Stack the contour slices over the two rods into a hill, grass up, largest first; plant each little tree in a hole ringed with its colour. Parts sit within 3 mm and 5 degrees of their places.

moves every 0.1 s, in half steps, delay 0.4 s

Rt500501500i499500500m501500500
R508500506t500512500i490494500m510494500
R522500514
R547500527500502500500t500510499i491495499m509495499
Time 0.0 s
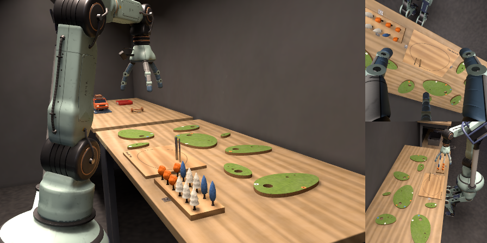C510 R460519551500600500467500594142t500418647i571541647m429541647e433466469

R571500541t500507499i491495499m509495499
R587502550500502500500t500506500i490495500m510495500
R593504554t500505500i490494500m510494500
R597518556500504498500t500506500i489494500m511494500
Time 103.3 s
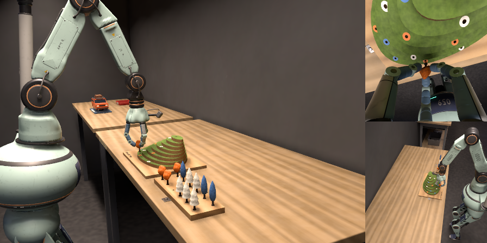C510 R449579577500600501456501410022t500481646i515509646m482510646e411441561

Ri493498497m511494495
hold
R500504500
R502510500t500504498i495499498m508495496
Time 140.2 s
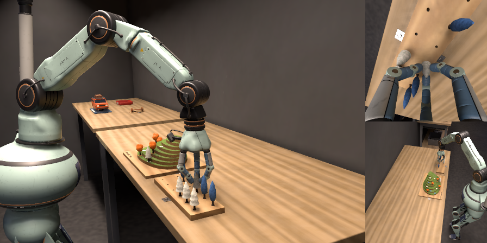C510 R505583482500600501591499541016t500484646i514508646m486508646e441471514

Ri491495496
Rm510495496
Ri491494496
hold
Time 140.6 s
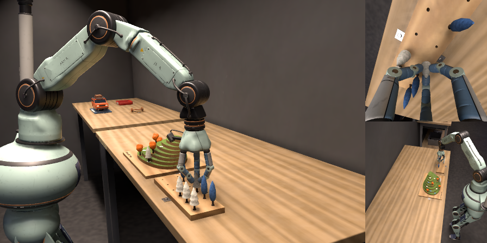C510 R505583482500600501591499541014t500485645i513508644m487507644e441471514

R500496500
R500484500
R500466500
R498440504
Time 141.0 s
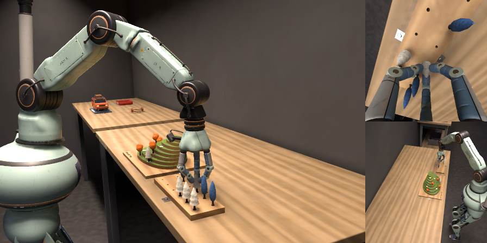C510 R505583482500600501591499541014t500485645i513508645m487507645e441471514

R494422514
R481414540
R467414569500502502500
R456430591
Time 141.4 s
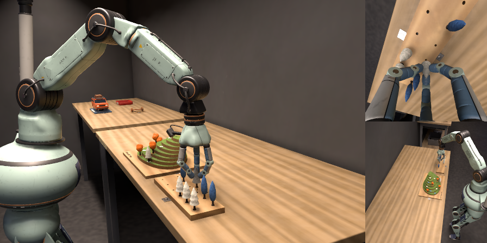C510 R505577482500600501591499541014t500485645i513508645m487507645e440470515

R448452605500502500500
R446476611500504500500
R446494613
R446500613502502502500
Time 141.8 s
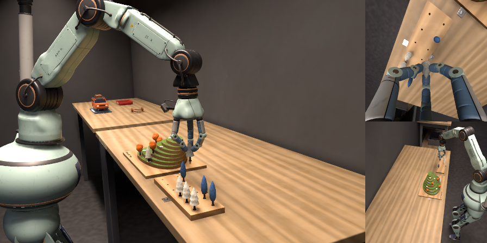C510 R500559493500600500591500541014t500485645i513508645m487507645e431457522

R446500611502502502500
R446500611
R444502613502502502500
R444502611502504502500
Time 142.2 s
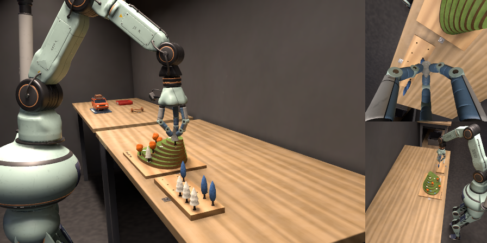C510 R487554517501600500592499539014t500485645i513508645m487507645e419444535

R446500611
R446502611502502500500
R446508613502504500500
R448528611
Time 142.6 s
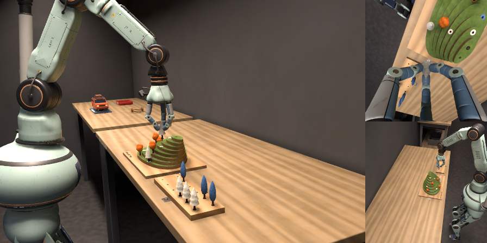C510 R475555542500600500593500537014t500485645i513508645m487507645e409438545

R450552607502502502500
R456568593
R463570575502502500500
R479556546
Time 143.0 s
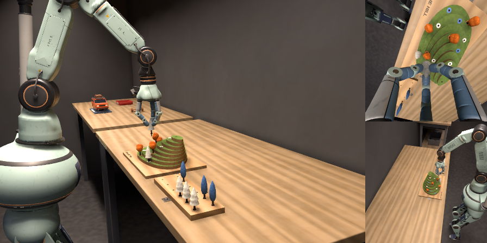C510 R463556566501600500594499534014t500485645i513508645m488507645e400435552

R490538520
R498520506
hold
hold
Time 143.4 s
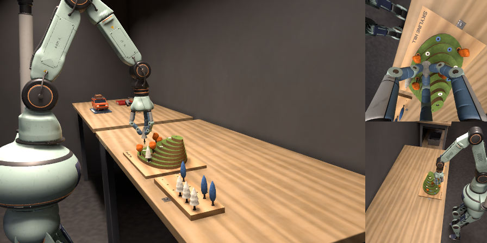C510 R453570584500600500594500533014t500485645i513508645m488507645e405438560

hold
R500506500
R500512498
R500514498
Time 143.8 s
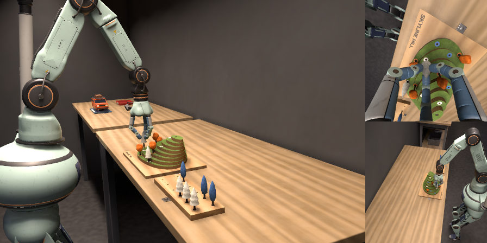C510 R453573586500600500594500533014t500485645i513508645m488507645e408440563

R500512500
hold
R500502500
hold
hold
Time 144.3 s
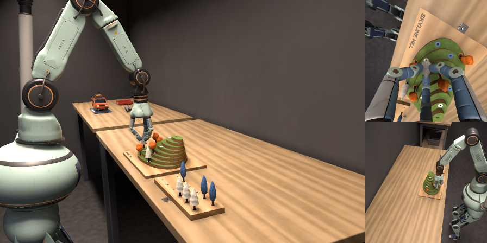C510 R453575585500600500594500533014t500485645i513508645m488507645e409441564

R500506500
R500512502t500506497i493495496m507496496
R500510502t500502499i498498499m502499499
Rt500499500i501501500m499501500
Rt500497500i503502500m497502500
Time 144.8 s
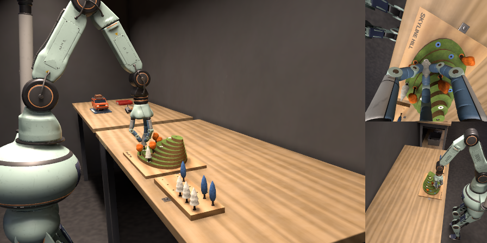C510 R453576585500600500594500533014t500485645i513508645m488507645e410441564

Rt500497500
hold
Rt500498501i501501501m498501501
Rt500498501i502501501m498501501
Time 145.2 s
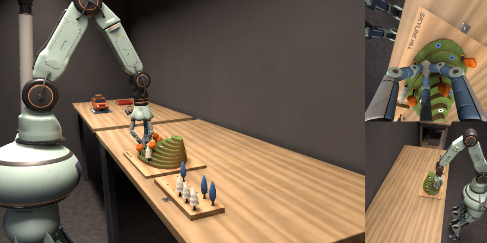C510 R453578586500600500594500533016t500484645i514508645m487508645e411442565

Rt500498501i502501501m497501501
Rt500498500m498501501
hold
R500498498t500499500
R500484498m499501500
R504468494
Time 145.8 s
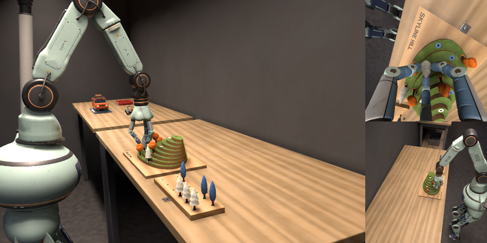C510 R453578586500600500594500533026t500479646i518510646m482510646e411442565

R513454474
R527448449t500499500i501501500
R540464421
R550486401
R554498393
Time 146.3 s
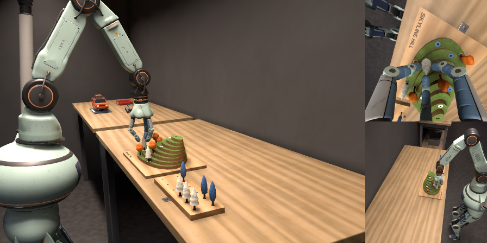C510 R453574585500600500594500533027t500478646i518511646m481511647e409440563

R556500389
R558500387
R558502387
R556502389
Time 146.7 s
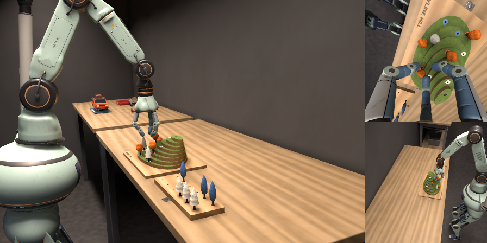C510 R461567569500600501594499533029t500477646i519511646m481511646e407438555

R556502387
R558502387
R556504389
R552518397
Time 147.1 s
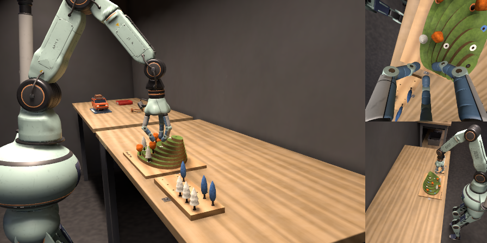C510 R474567545500600501594500533029t500477646i519511646m481511646e414441547

R546538411
R533556437
R519564464
R508554484
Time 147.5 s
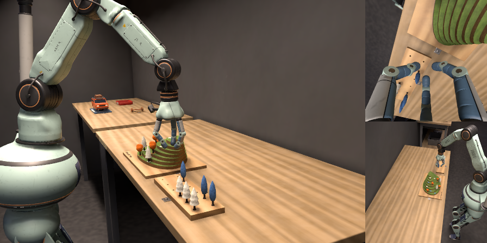C510 R487567520500600501594500533029t500477646i519511646m481511646e423447536

R502538496
R500520502
hold
hold
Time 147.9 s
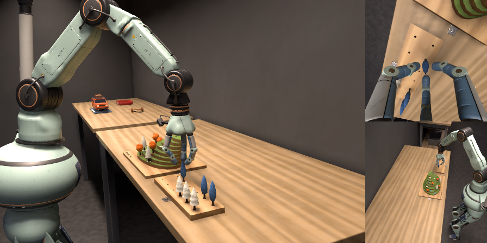C510 R495577506500600501594500533029t500477646i519511646m481511646e433457528

hold
Rt500511500i491494500m510494500
hold
Rt500502499i499499499m502499499
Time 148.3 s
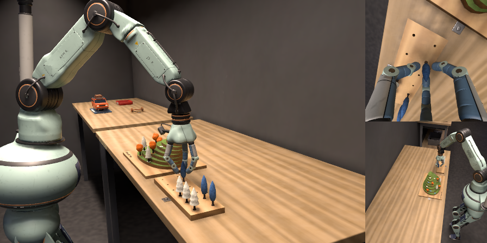C510 R495583505500600501594500533029t500477646i519511646m481511646e436460527

Rt500504498i494497497m506496496
Rt500508496i489494494m511494493
Rt500511495i487492493m514492492
Rm513493493
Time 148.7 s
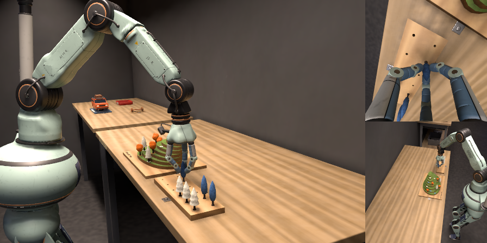C510 R495582505500600500594499533015t500485647i514508647m487508648e436460527

hold
Rt500509496
Ri488494494
hold
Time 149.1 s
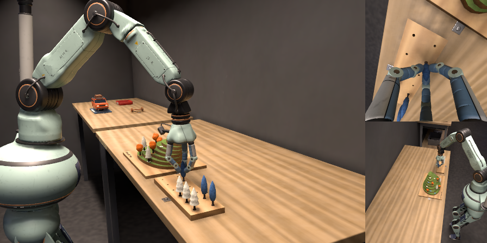C510 R495582505500600500594499533013t500486646i513507645m487507646e436460527

R500492500
R500476500
R498454504
R494432510
R485418532
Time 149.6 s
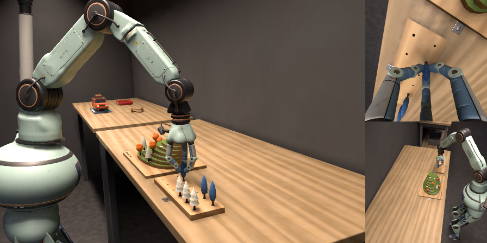C510 R495582505500600500594499533013t500486646i513507645m488507646e436460527

R471416561
R460432585
R454456601500500502500
R450478609
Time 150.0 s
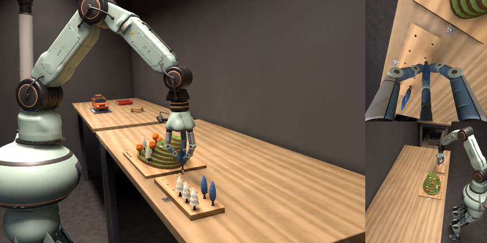C510 R494570507501600500594499533013t500486646i513507646m488507646e431455529

R448494611
R448500613
R448500611
R450500611
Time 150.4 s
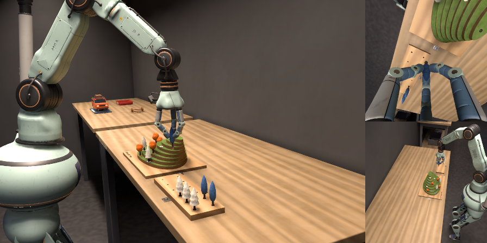C510 R485558526501600500594499533013t500486646i513507646m488507646e418443539

R450502611
R450502611
R448502611
R448502611
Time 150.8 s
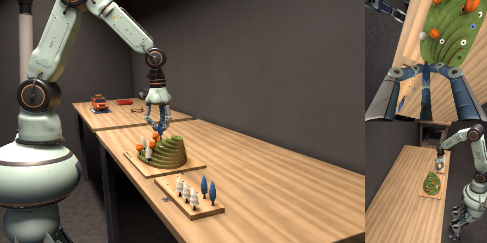C510 R473557551500600499594500533013t500486646i513507646m488507646e408438548

R450504611
R452520603
R458544591
R469562569
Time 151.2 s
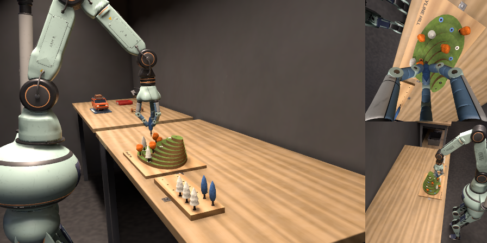C510 R461557575500600499594500533013t500486646i513507646m488507646e401436555

R483570540
R492564518
R498548506
R500528500
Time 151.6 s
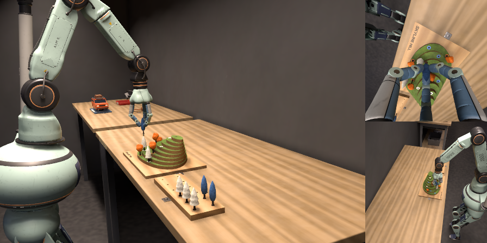C510 R451563595500600499594500533013t500486646i513507646m488507646e401436562

hold
hold
R500500500
hold
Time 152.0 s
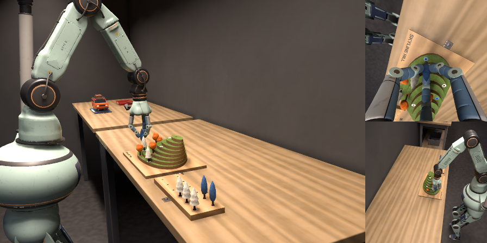C510 R449575599500600500594500533013t500486646i513507646m488507646e408442569

hold
R498506500
R498512500
R500514500
R500512500
R500508500
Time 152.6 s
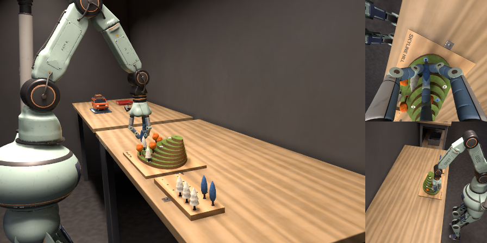C510 R449576599500600500594500533013t500486646i513507646m488507646e409442570

hold
hold
hold
R500506500
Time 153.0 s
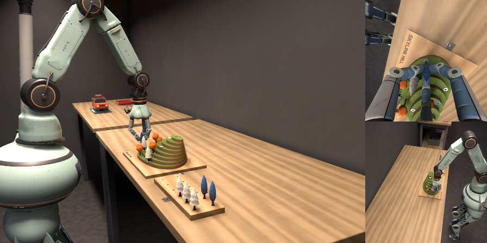C510 R449579599500600500594500533013t500486646i513507646m488507646e411444571

R500512500t500507497i490495495m509495496
Rt500502499i497498499m503498499
R500502500t500499500i501500500m499500500
Rt500497500i503501500m498502500
Rt500495500i504503500m496503500
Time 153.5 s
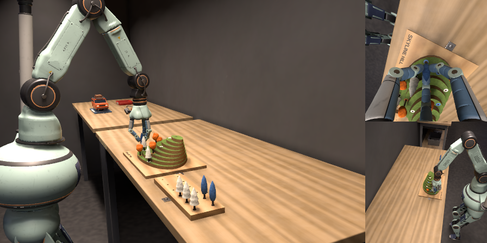C510 R449580599500600500594500533013t500486646i513507646m488507646e411444571

Rt500494500i505503500m495503500
hold
hold
hold
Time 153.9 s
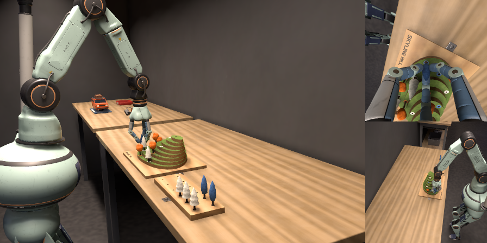C510 R449581599500600500594500533017t500484646i514508646m486508646e412445572

hold
R500484500
R502464496
R510446480
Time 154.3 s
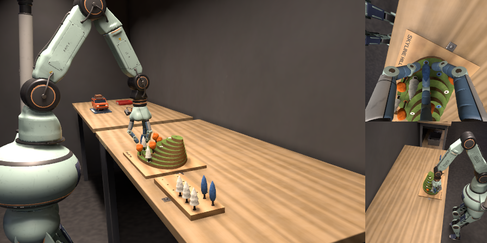C510 R449581599500600500594500533028t500478646i519511646m481511646e412445572

R519436458
R533448427500498500500
R544470405
R550488393498498500500
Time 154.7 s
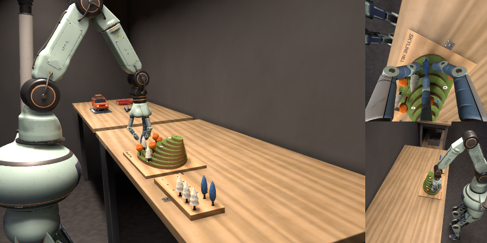C510 R450575598500600500594500533028t500478646i519511646m481511646e410443570

R552498389498498500500
R552500385498498500500
R552500385498498500500
R552502385498498500500
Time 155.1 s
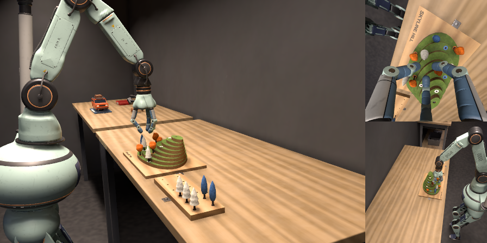C510 R458566581500600501594500534028t500478646i519511646m481511646e405438560

R552502387498498500500
R554502385498498498500
R552502387498498498500
R552502387498498500500
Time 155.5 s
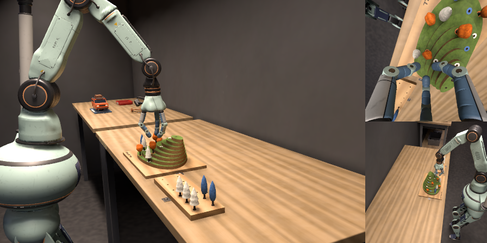C510 R469565557499600501593500536028t500478646i519511646m481511646e410439552

R554502385498498500500
R554502385498498500500
R552502387498498498500
R552502385498498498500
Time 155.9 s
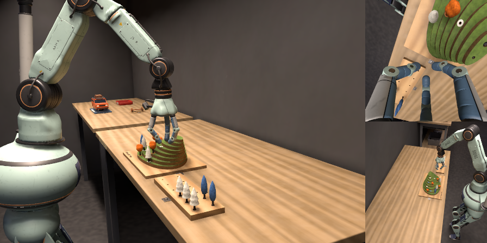C510 R481565532500600501593500537028t500478646i519511646m481511646e418443543

R550502387498498500500
R552502387498498500500
R550506391498498498500
R546522399498498498500
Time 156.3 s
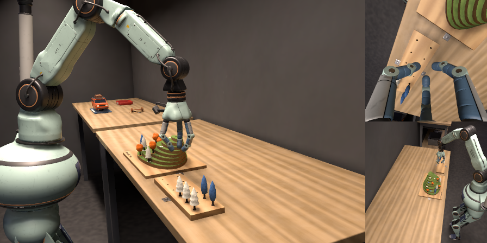C510 R493565507500600501592500539028t500478646i519511646m481511646e426450531

R540542413
R529560441
R515566468498498498500
R506554488
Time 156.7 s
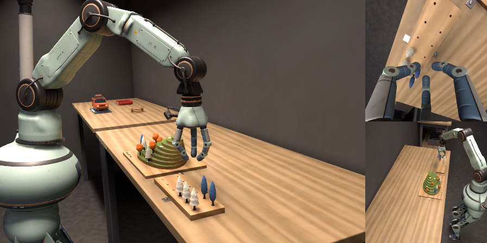C510 R504566482500600501591500540028t500478646i519511646m481511646e435462518

R502536498
R500518502500500500500
hold
R500500500
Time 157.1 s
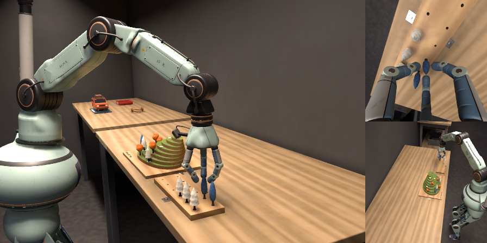C510 R510579471500600500591500542028t500478646i519511646m481511646e442477509

hold
Rt500504500i497498500m504498500
R500502500
Rm503498500
Rt500502499i496498499m504498498
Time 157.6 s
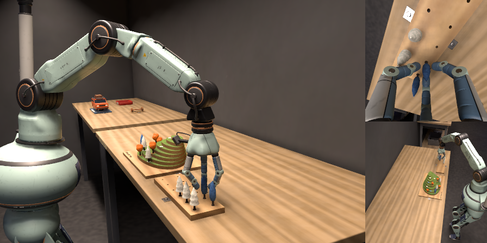C510 R510582471500600500591500542028t500478646i519511646m481511646e443479508

R502500500t500503500i497498500m503498500
Rt500503501i497498501m503498501
R500500500t500503501i497499501
Rt500499500i500501500m504498500
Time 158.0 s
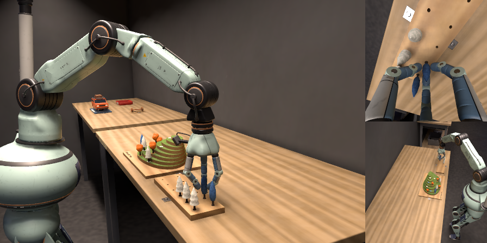C510 R510583471500600500591500542021t500482646i516509646m484509646e443479508

Rt500503498i496498497m505497497
Rt500508496i491494494m509495494
Ri490494495
Rt500507497i491495496
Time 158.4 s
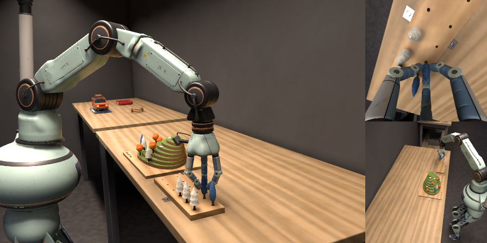C510 R510582471500600500591500542016t500484647i514508647m487508647e443479508

hold
hold
R500484500i490495495m509495496
R500466500t500507497
